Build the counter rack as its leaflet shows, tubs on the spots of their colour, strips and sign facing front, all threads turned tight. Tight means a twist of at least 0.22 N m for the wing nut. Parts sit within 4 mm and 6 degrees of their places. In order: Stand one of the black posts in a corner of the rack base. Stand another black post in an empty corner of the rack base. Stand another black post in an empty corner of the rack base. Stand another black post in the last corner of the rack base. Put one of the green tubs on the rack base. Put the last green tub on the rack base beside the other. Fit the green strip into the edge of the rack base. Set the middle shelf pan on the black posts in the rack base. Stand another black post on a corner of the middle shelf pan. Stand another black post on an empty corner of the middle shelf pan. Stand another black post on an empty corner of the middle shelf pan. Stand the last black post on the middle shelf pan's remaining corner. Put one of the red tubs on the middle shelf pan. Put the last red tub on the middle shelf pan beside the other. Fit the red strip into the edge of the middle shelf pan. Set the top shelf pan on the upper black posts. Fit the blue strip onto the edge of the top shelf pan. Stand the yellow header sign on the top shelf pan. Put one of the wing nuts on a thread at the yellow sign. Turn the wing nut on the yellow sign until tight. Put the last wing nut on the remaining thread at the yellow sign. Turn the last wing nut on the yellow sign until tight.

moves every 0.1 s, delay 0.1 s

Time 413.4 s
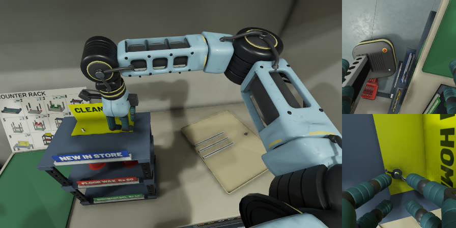C544 R467589333498598520500480598016t518484631i519516631m481516631r481484631e544536330 L380613235508600504462500593112t519566631i519434631m481434631r481566631e395560159 E468544

R500506495489540506500
R498504492485560507500
R497502491486572507500e493503500
R495501491487577505500e491500499
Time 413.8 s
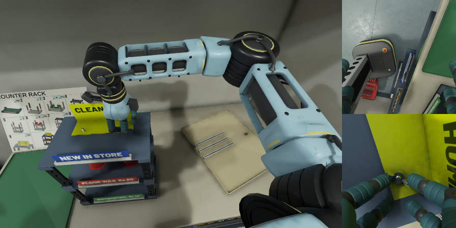C544 R467592331500599512533489594017t518484631i519517631m481516631r481484631e543539330 L380613235508600504462500593112t519566631i519434631m481434631r481566631e395560159 E468544

R492500492490579504500i500499500e490497498
R490500494493579502500t501500500
R489500496496579501500i500498500
R489500498499580501500
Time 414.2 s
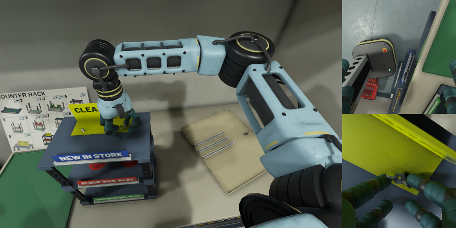C544 R464592329500600502587499549017t518484631i519517631m481516631r481484631e541538330 L380613235508600504462500593112t519566631i519434631m481434631r481566631e395560159 E468544

R489500501501580501500t501500501i500498500
R490500503504580502500t500500501
R491499505507580504500i500498500
R492499507509579505500e491485494
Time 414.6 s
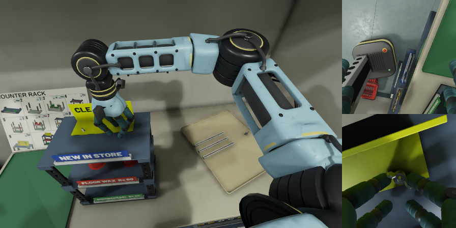C544 R461592329500600501595500468017t519484631i519517631m481516631r481484631e537536329 L379613235508600504462500593112t519566631i519434631m481434631r481566631e395560159 E468544

R494499508511579508500
R496498509513577511500
R499497507516567513500t500501499i500497499
R500496505517552513500
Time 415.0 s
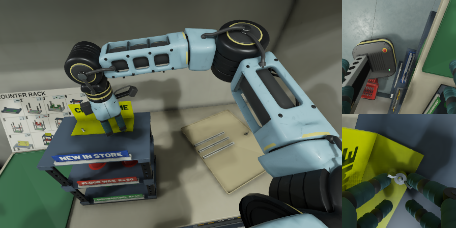C544 R458592331499599513540512409017t519483632i519517632m481516631r481484631e535532327 L380613235508600503462500593112t519566631i519434631m481434631r481566631e395560159 E468544

R501496502508524506500
R501496499497495499500
R502495496488466492500i500497499
R503493494485445489500
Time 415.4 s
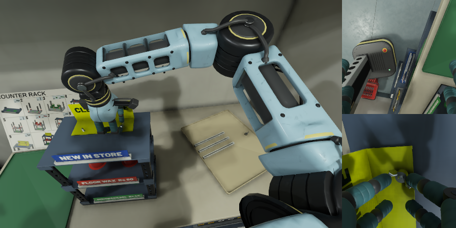C544 R458591333498597525502525403016t519484631i519516631m481516631r481484631e535529327 L380613235508600504462500593112t519566631i519434631m481434631r481566631e395560160 E468544

R506492492486431489500
R508492491487423491500i500499500
R511493491489419494500i500501500
R512495492491418496500i500502500
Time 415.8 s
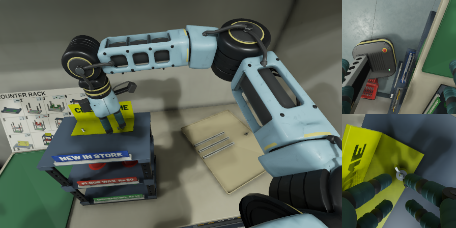C544 R458589330499600509561507421014t519484631i519514631m481516631r481484631e536532327 L380613235508600503462500593112t519566631i519434631m481434631r481566631e396560159 E468544

R514497495495417498500e509508504
R515498498498417499500
R515499500500417499500
R515499502503417499500
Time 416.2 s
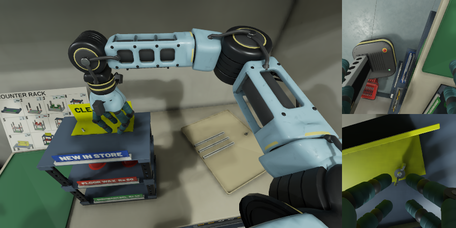C544 R462587328500600500600500495015t519484631i519516631m481516631r481484631e539535329 L380613235508600504462500593112t519566631i519434631m481434631r481566631e395560159 E468544

R514500504506417498500
R512499507509417497500
R510499508512418495500e508499501
R508500509514422493500e506496500
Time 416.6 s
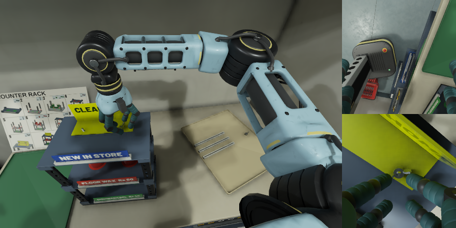C544 R466587329500600505568496574015t519484631i519516631m481516631r481484631e542537330 L380613235508600504463500593112t519566631i519434631m481434631r481566631e395560159 E468544

R505506508516434492500
R503512505514452493500
R502513501506481497500
R501510498496511501500
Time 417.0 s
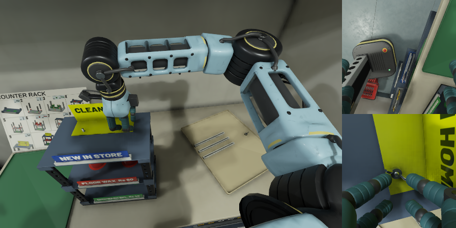C544 R467589332498598520500480598015t519484631i519516631m481516631r481484631e544537330 L380613235508600503462500593112t519566631i519434631m481434631r481566631e395560159 E468544

R500506495489540505500
R499504492485560507500
R497502491486572507500
R495501491487577506500t500499500e491501499
